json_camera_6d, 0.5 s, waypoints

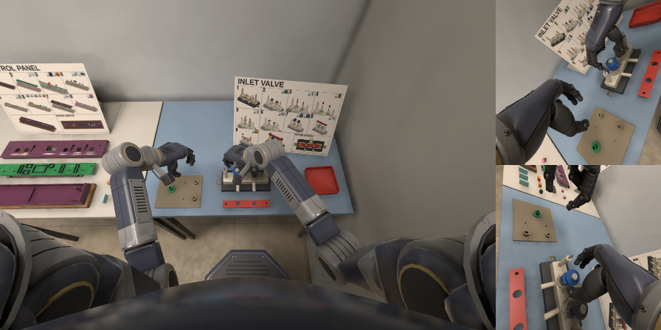R -41 13 784, 0 47 88, -77 -56 30, 47, tips 15 16 124, 24 77 125, 6 78 125, -10 40 66, -21 39 60. L -217 10 725, 0 47 88, -56 73 -39, 40, tips 15 -19 124, 23 -75 126, 6 -74 125, -10 -40 66, -21 -39 60. Base. Head 0 62. Camera 818, 0 -47 -88
{"right": {"position": [-0.041, 0.013, 0.784], "rotation": [-0.632, 0.684, -0.364, -0.775, -0.559, 0.295], "gripper": 0.047, "thumb": [0.015, 0.016, 0.124], "index": [0.024, 0.077, 0.125], "middle": [0.006, 0.078, 0.125], "ring": [-0.010, 0.040, 0.066], "little": [-0.021, 0.039, 0.060]}, "left": {"position": [-0.217, 0.010, 0.725], "rotation": [0.828, 0.492, -0.268, -0.560, 0.730, -0.392], "gripper": 0.040, "thumb": [0.015, -0.019, 0.124], "index": [0.023, -0.075, 0.126], "middle": [0.006, -0.074, 0.125], "ring": [-0.010, -0.040, 0.066], "little": [-0.021, -0.039, 0.060]}, "base": [0.000, 0.000, 0.000], "head": [0.000, 1.081]}

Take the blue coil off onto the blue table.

{"right": {"position": [-0.041, 0.020, 0.796], "rotation": [-0.633, 0.684, -0.363, -0.774, -0.560, 0.295], "gripper": 0.040, "thumb": [0.015, 0.021, 0.124], "index": [0.024, 0.074, 0.125], "middle": [0.006, 0.074, 0.125], "ring": [-0.010, 0.040, 0.066], "little": [-0.022, 0.039, 0.059]}, "left": {"position": [-0.217, 0.010, 0.725], "rotation": [0.828, 0.492, -0.268, -0.560, 0.730, -0.392], "gripper": 0.041, "thumb": [0.015, -0.020, 0.124], "index": [0.023, -0.075, 0.126], "middle": [0.006, -0.074, 0.125], "ring": [-0.010, -0.040, 0.066], "little": [-0.021, -0.039, 0.060]}, "base": [0.000, 0.000, 0.000], "head": [-0.003, 1.080]}
